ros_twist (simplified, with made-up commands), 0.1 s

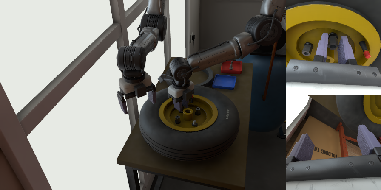R 523 -220 265, 0 0 -100, -70 71 0, 94. L 321 -120 115, 0 0 -100, -81 58 0, 24. Camera 1198 94 837, -74 -32 -59, -33 94 -10

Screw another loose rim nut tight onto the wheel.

right_twist: {linear: {x: 0.000, y: 0.000, z: 0.000}, angular: {x: 0.00, y: 0.00, z: 0.00}}
right_gripper: {position: 0.094}
left_twist: {linear: {x: 0.003, y: 0.008, z: 0.000}, angular: {x: -0.01, y: 0.00, z: 2.08}}
left_gripper: {position: 0.024}
